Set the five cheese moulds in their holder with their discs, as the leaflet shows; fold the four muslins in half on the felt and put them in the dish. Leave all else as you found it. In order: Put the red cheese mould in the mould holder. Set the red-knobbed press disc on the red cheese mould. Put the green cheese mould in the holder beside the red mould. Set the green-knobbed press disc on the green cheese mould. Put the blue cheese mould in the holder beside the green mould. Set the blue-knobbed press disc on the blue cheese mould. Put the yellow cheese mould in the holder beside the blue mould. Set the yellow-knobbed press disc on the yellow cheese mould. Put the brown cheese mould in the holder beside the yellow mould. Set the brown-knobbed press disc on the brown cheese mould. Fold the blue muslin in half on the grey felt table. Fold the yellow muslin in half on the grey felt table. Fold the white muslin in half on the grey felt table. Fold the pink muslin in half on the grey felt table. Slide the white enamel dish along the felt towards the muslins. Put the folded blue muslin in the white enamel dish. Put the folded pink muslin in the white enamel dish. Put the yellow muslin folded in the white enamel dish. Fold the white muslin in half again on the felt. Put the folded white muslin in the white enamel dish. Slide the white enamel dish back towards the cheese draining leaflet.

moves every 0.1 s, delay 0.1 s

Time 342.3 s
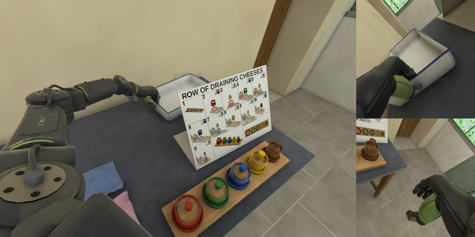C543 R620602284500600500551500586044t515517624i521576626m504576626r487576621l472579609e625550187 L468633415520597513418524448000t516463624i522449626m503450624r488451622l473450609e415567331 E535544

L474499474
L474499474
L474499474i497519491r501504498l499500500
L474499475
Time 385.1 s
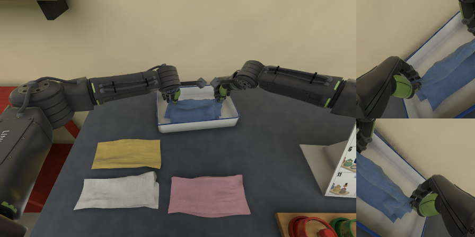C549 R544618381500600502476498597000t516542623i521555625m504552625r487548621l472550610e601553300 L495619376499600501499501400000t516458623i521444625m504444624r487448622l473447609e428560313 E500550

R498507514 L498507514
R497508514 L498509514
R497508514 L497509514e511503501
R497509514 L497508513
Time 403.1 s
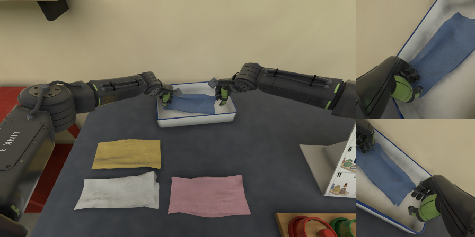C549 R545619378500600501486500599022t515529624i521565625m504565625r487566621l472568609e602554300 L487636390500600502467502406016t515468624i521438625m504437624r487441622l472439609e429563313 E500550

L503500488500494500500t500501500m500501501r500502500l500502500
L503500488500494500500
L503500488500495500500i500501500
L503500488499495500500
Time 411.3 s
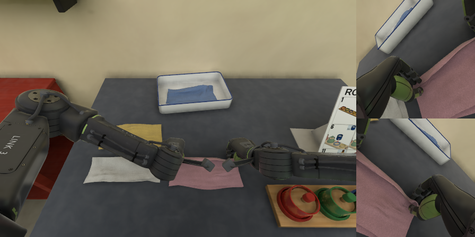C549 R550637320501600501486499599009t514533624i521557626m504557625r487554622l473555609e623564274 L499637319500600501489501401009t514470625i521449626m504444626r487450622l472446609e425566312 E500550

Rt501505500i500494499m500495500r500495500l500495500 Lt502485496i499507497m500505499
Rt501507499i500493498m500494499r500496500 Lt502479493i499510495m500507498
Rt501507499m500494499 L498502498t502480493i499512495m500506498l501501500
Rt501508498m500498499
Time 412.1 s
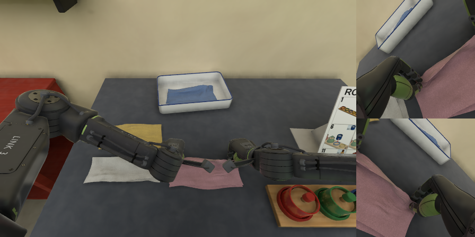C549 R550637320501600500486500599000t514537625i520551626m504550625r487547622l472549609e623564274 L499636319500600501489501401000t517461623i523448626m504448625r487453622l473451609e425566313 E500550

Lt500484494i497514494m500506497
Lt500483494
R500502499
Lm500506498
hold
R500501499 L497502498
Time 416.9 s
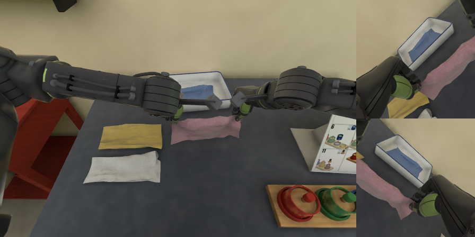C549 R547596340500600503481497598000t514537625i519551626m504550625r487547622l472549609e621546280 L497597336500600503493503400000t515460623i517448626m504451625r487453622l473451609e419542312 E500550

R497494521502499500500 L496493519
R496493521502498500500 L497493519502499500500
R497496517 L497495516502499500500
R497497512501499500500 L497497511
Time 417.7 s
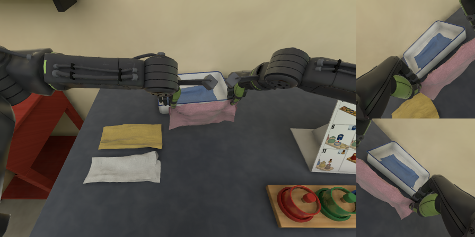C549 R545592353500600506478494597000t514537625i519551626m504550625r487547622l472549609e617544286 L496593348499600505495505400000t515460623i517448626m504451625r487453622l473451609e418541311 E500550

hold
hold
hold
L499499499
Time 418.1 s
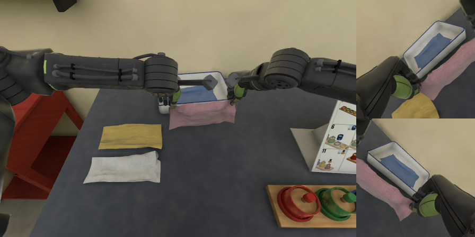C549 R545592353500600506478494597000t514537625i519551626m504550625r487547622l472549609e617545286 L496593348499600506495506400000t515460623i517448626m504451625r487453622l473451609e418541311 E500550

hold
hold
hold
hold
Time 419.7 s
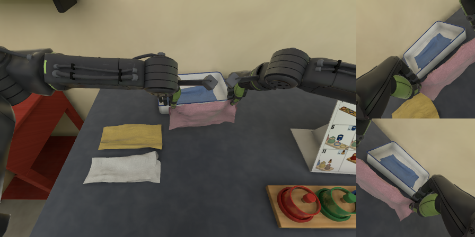C549 R545592353500600506478494597000t514537625i519551626m504550625r487547622l472549609e617545286 L496593348499600506495506400000t515460623i517448626m504451625r487453622l473451609e418541312 E500550

B538500500
B540500500
B533500500
B521500499
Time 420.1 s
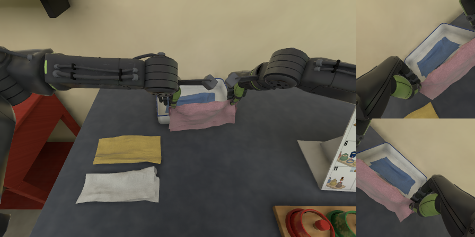C549 R545593353500600505478495597000t514537625i519551626m504550625r487547622l472549609e617545283 L496594348499600505495505400000t515460623i517448626m504451625r487453622l473451609e418541308 E500550

hold
hold
hold
hold
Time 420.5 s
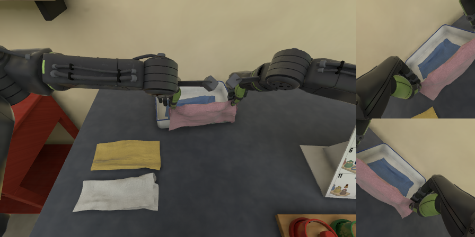C549 R545592352500600506478494597000t514537625i519551626m504550625r487547622l472549609e617544285 L496593347499600506495506400000t515460623i517448626m504451625r487453622l473451609e418540311 E500550

hold
hold
hold
hold
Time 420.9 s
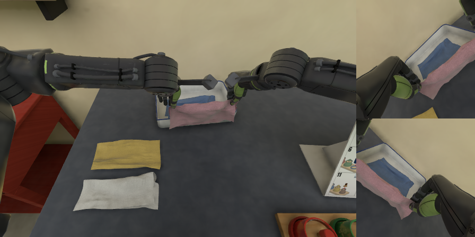C549 R545593353500600505478495597000t514537625i519551626m504550625r487547622l472549609e617545285 L496594348499600505495505400000t515460623i517448626m504451625r487453622l473451609e418541311 E500550

hold
hold
hold
hold
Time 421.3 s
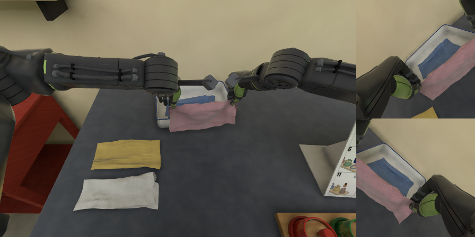C549 R545592353500600506478494597000t514537625i519551626m504550625r487547622l472549609e617545286 L496593348499600506495506400000t515460623i517448626m504451625r487453622l473451609e418541311 E500550

hold
hold
hold
hold
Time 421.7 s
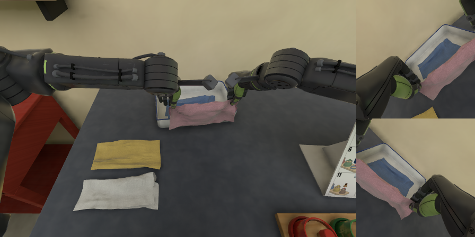C549 R545592353500600506478494597000t514537625i519551626m504550625r487547622l472549609e617545286 L496593348499600506495506400000t515460623i517448626m504451625r487453622l473451609e418541311 E500550

hold
hold
hold
hold
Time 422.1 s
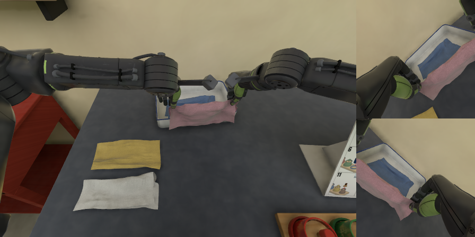C549 R545592353500600506478494597000t514537625i519551626m504550625r487547622l472549609e617545286 L496593348499600506495506400000t515460623i517448626m504451625r487453622l473451609e418541311 E500550

hold
hold
hold
hold
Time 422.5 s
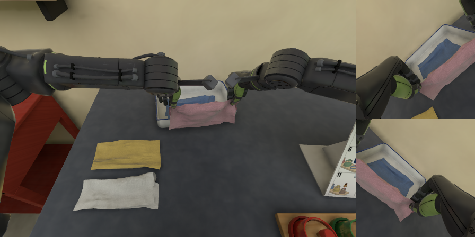C549 R545592353500600506478494597000t514537625i519551626m504550625r487547622l472549609e617545286 L496593348499600506495506400000t515460623i517448626m504451625r487453622l473451609e418541311 E500550

hold
hold
hold
hold
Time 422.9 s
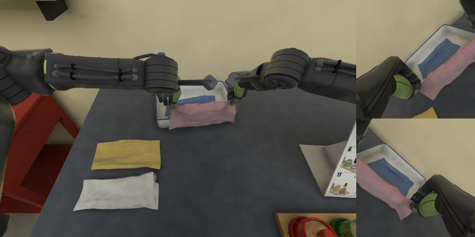C549 R545592353500600506478494597000t514537625i519551626m504550625r487547622l472549609e617545286 L496593348499600506495506400000t515460623i517448626m504451625r487453622l473451609e418541311 E500550

hold
hold
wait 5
R499497503 L500497503
R500495507 L500495507500499500500
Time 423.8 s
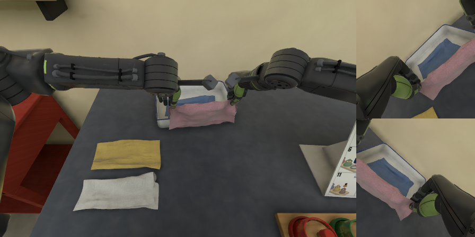C549 R545592353500600506478494597000t514537625i519551626m504550625r487547622l472549609e617545286 L496593348499600506495506400000t515460623i517448626m504451625r487453622l473451609e418541311 E500550

R500493512501500500500 L500493512501498500500
R500493516 L500492515501497500500
R500493517 L500494516501497500500
R499495517501499500500 L500496516501497500500
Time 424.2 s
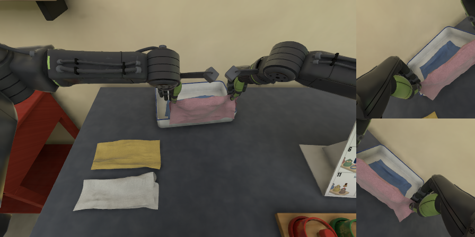C549 R545590358500600506478494597000t514537625i519551626m504550625r487547622l472549609e615544288 L496591353499600506498506400000t515460623i517448626m504451625r487453622l473451609e420540312 E500550

R498497517 L499498517502498500500
R498499517502500500500 L498500518
R497501518 L497502518
R496503519 L496504518501500500500
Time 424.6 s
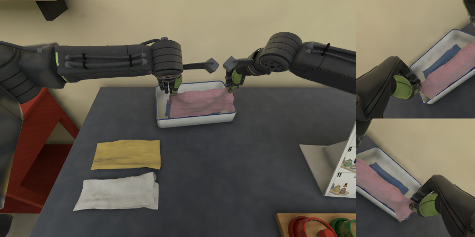C549 R545589366500600508477492597000t514537625i519551626m504550625r487547622l472549609e612544291 L496590361499600508501508400000t515460623i517448626m504452625r487453622l473451609e422541312 E500550

R497505517501500500500 L497506516e503502501
R497506514 L497507512
R498509509e495503505 L498509508501500499500
R498512505501500500500e497503503 L498513504
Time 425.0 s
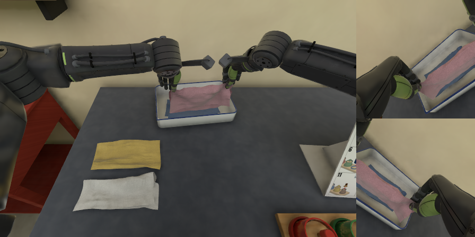C549 R544592374499600508477492597000t514537625i519551626m504550625r487547622l472549609e608546294 L495593368498600508501508400000t515460623i517448626m504452625r487453622l473451609e423542313 E500550

R499515503 L498516503
R499518502 L499518503
R499518503 L499518503
R499518504499500500500 L498518504500500500500
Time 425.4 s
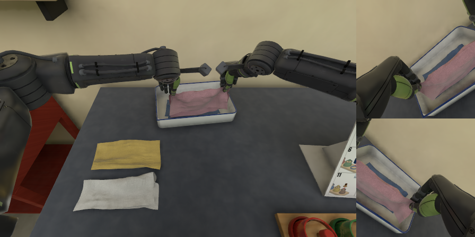C549 R544599376499600509477491597000t514537625i519551626m504550625r487547622l472549609e607548296 L495601370499600509501509400000t515460623i517448626m504452625r487453622l473451609e424546313 E500550

R498517505 L498517505499500500500
R497516506499500500500 L499516506498500500500
R498515507498500500500 L499515507498500500500
R498514508498500499500 L498514508
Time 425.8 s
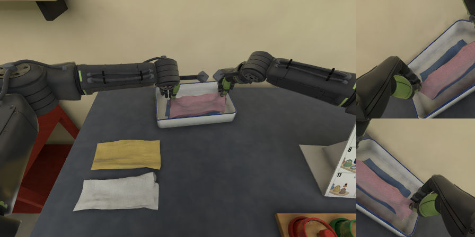C549 R544607378499600508477492597000t514537625i519551626m504550625r487547622l472549609e605552298 L494609373499600507501507400000t515460623i517448626m504452625r487453622l473451609e425551313 E500550

R498513510499500499500 L497513510499500500500
R498512511499500500500 L498512512498500500500
R498511513499500500500 L498510513e510505502
R497510514499500499500 L498510513499500499500e509504502
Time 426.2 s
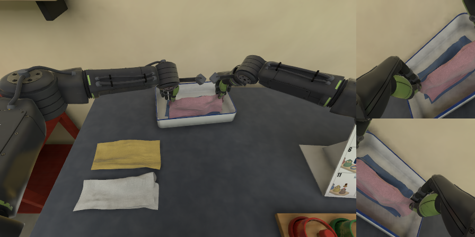C549 R543614383500600505477495597000t514537625i519551626m504550625r487547622l472549609e601555301 L494615377499600504501504400000t515460623i517448626m504451625r487453622l473451609e427554314 E500550

R497510514499500499500e484504510 L497510514499500499500
R497510514e484503509 L497510514499500500500
R498508515499500500500 L498508514
R498510514 L498510514500500500500
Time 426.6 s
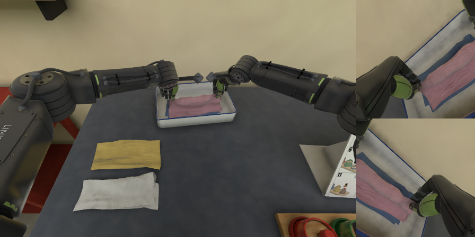C549 R542619389500600503477497597000t514537625i519551626m504550625r487547622l472549609e595557304 L493620384499600502501502400000t515460623i517448626m504451625r487453622l473451609e431556314 E500550

R497510514 L498510513499500500500
R497509513500500499500 L497509513
R497509513 L498509513
R498510513 L497510513
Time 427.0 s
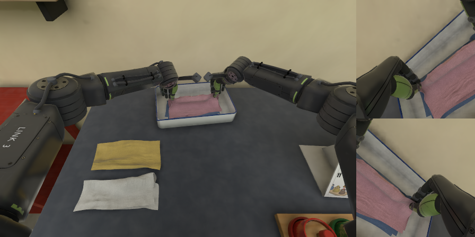C549 R541624396501600501477499597000t514537625i519551626m504550625r487547622l472549609e587560308 L492625390499600501501501400000t515460623i517448626m504451625r487453622l473451609e436560315 E500550

R498511513 L498510513500500499500
R498510513 L498511512
R498508510 L498509509
R498505506 L498505506
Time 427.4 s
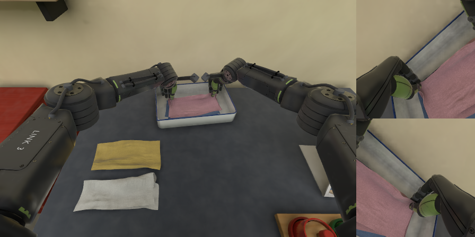C549 R541629402501600501477499597000t514537625i519551626m504550625r487547622l472549609e579564310 L492630396499600500501500400000t515460623i517448626m504451625r487453622l473451609e442564314 E500550

R499501502 L498502502
hold
R500499499
hold
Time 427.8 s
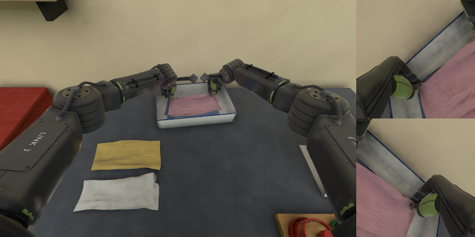C549 R540631404501600501477499597000t514537625i519551626m504550625r487547622l472549609e575565311 L491632398500600500501500400000t515460623i517448626m504451625r487453622l473451609e445565314 E500550

hold
hold
hold
R499498497 L500498499
hold
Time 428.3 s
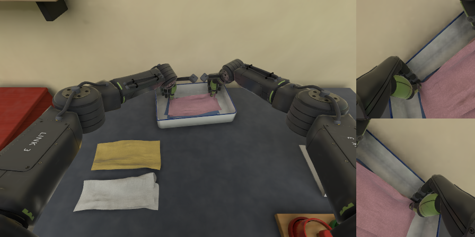C549 R540631404501600501477499597000t514537625i519551626m504550625r487547622l472549609e575566311 L491632398499600501501501400000t515460623i517448626m504451625r487453622l473451609e445565314 E500550

R500497497 L500498498
hold
hold
hold
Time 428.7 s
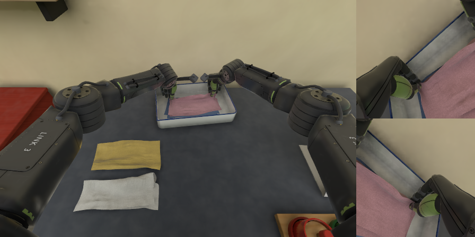C549 R541631404501600501477499597000t514537625i519551626m504550625r487547622l472549609e576565311 L491632398499600501501501400000t515460623i517448626m504451625r487453622l473451609e445565314 E500550

R499499499t503521492i501489496m500496498r500502500l500501500 L499499499t502486494i503515494m500502498r500499500l499498500
R499500499t502510496i502499499m500503499r500508501l499506501 L499499500t501495498i503505498m500495500r500492500l500496500
R499500500t501497499i501505499m500511500r500512501l499512501 Lt500506501i502493500m500488501r500488500l499486500
R499499500t501492499i500509499m500512500r500514500l500514500 L499500499t498511502i499492499m500485502r500486500l499482501
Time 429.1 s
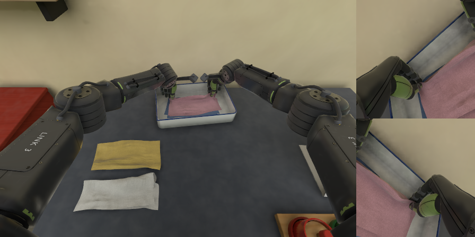C549 R540631404501600501477499597000t514537625i521551626m504552624r487552622l471552610e575566311 L491632398499600500501500400000t517459623i521446626m504449624r487449622l472448609e445565314 E500550

R499499499t501491500i500515499m500512501r500510500 L499500500t498512502i500488499m500489501r500489500l500487500
R499500499i500512500m500505501r500506499l501506499 L499500500t499507501i501492500m500495500r500494500
R499500500t500498501i500506501l501504500 L499499500t500502500i501496500
L499500500m500498500
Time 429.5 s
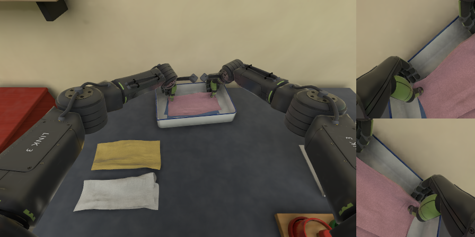C549 R540632405501600501477499597020t515529624i521565625m504564625r487564622l472565609e574566312 L491632399499600501501501400019t515471625i521436625m504437625r487436622l472433610e446566314 E500550

Ri500499500l500501500 Li500501500m500498500
hold
R499499499 L499499499
hold
hold
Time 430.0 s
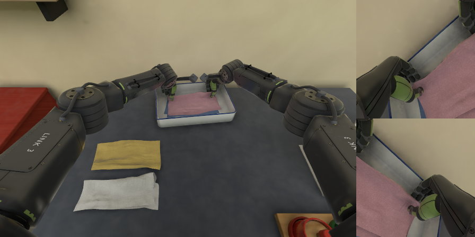C549 R540632405501600501477499597019t515529625i521564625m504564626r487564621l472566609e573566312 L491633399499600501501501400019t515470625i521436625m504436625r487436622l472433610e447566314 E500550

Rm499501499
R500497498 L499498498
R500493498 L499494498
R500488498 L499488498m500501500
R499482496 L500481497
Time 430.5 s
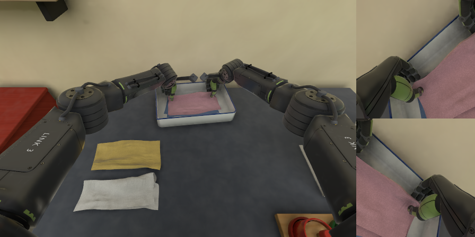C549 R540631405501600501477499597020t515529625i521564625m503564625r487564621l472566609e574566311 L491632399499600501501501400020t515470625i521436625m504435625r487436622l472433610e446565314 E500550

R500478494m501499501 L500478495
R501477491 L500478491
R500481487 L500480487
R501484483e518487496 L500484483
